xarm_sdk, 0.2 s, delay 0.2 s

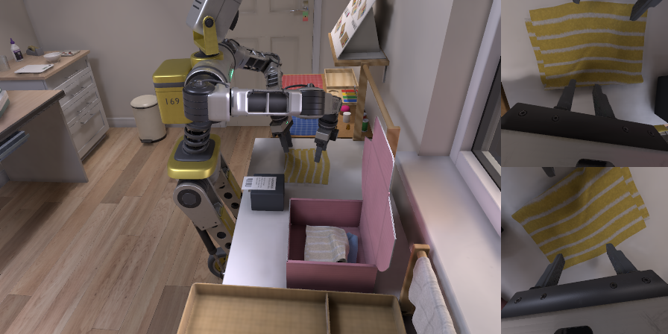R 417 78 72, -13 7 -99, 37 93 1, 78. L 294 132 73, 23 -7 -97, -37 -93 -2, 32. Base. Camera 256 -1125 810, -8 83 -55, 100 5 -6
right.set_servo_cartesian([416.5, 78.3, 72.0, 179.3, -8.5, 158.2])
right.set_gripper_position(605)
left.set_servo_cartesian([293.7, 132.1, 72.5, -179.0, -13.9, -21.9])
left.set_gripper_position(250)
base.move(0.0, 0.0, 0.0)

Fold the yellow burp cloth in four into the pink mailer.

right.set_servo_cartesian([417.9, 87.1, 69.1, 179.9, -9.2, 164.4])
left.set_servo_cartesian([294.8, 123.0, 68.9, -179.9, -14.2, -16.0])
base.move(0.0, -0.1, 0.0)
